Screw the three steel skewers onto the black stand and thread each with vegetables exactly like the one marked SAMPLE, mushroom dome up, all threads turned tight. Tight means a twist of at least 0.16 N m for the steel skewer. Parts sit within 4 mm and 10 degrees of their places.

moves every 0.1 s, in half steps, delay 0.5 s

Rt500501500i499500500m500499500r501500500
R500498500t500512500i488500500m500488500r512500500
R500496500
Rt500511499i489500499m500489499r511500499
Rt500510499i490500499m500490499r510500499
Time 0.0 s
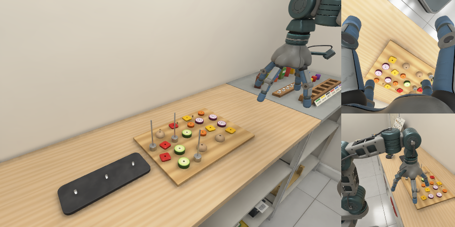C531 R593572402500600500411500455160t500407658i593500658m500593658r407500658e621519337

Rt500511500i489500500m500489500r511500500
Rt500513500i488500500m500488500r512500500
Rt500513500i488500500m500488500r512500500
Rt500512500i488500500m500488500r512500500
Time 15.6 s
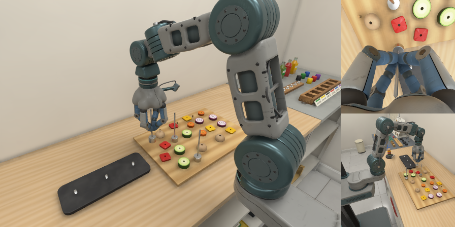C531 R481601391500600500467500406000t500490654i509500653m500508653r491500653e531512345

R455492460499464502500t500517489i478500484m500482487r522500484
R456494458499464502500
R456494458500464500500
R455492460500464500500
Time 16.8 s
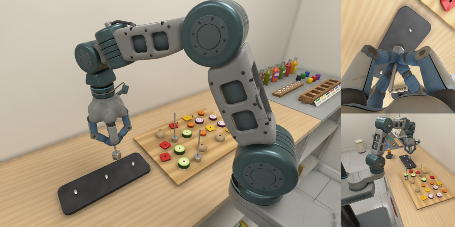C531 R453597366500600500543500410000t500488655i508500653m500505651r492500653e517515337

R455494460500464500500i478497484r522497484
R453494459499464502500i478497484r522497484
R457494461499464502500t500519488i478497484r522497484
R465494468500470500500i478497484r522496484
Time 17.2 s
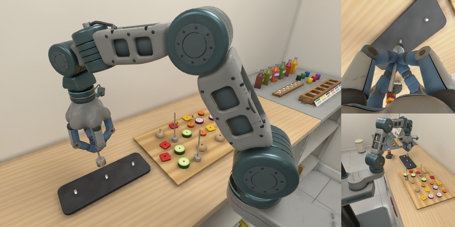C531 R443595358500600500566500425000t500488654i508500653m500505651r492500653e510517334

R474496478500478500500i478496484m500485489r522496484
R487498489i478496484r522496485
Ri478496484m500485490r522496485
Ri478496484r522496484
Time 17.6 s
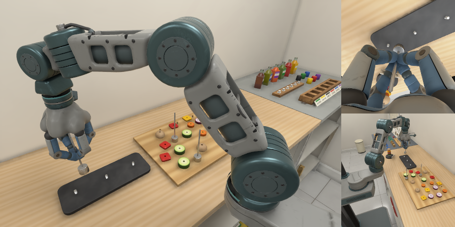C531 R433594349500600500584500446000t500488654i508500653m500505651r492500653e503521331

Rt500519487i478496484r522496484
R500500500i478496484r522496484
R500510500t500520487i478496484r522496484
R498524499i478496484m500486490r522496484
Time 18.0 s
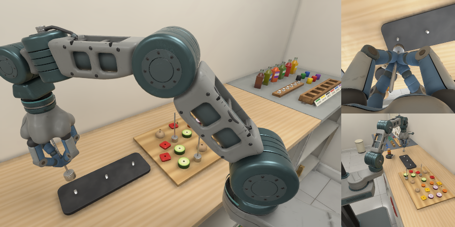C531 R427593344500600500592500461000t500488654i508500653m500505651r492500653e498524328

R498544499500498500500i478496484r522496484
R497556501i478495484r522495484
R497550501i478495484m500486491r522495484
R498538499i478495484r522495484
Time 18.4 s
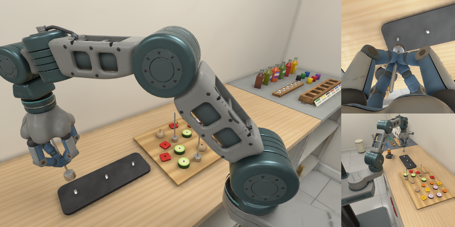C531 R427593344500600500592500460000t500488654i508500653m500505652r492500653e498524329

R501526498i478495484r522495484
R502518501i478495484m500487491r522495484
R502514501i478495484r522495484
R504518500i478495484r522495484
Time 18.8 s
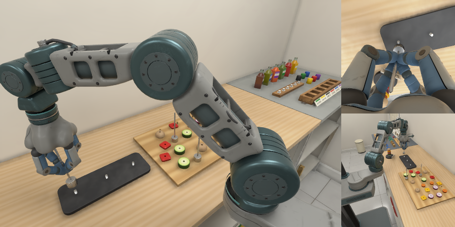C531 R427602344500600500592500461000t500488654i508500653m500505652r492500653e497525329

R504518500t500519488i478495484m500488492r522495484
Rt500517490m500480486
hold
hold
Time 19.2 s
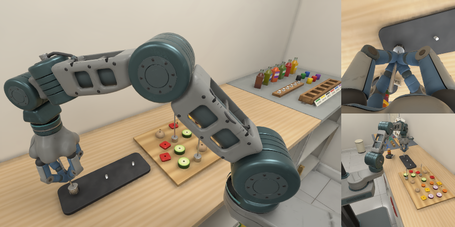C531 R427608344500600500592500461000t500488654i508500653m500505652r492500653e496527329

R502504501
R502482501
R500450500t500518489i477500483m500481485r522500484
R502424501
